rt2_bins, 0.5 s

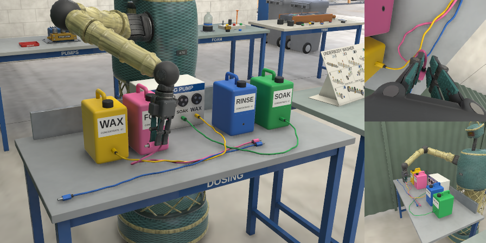R 794 -452 124, 2 -14 -99, 99 15 0, 16. Base. Camera 2029 -1115 719, -80 49 -35, 52 85 1

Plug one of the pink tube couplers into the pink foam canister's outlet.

0 101 120 120 128 127 54 255 128 128 128
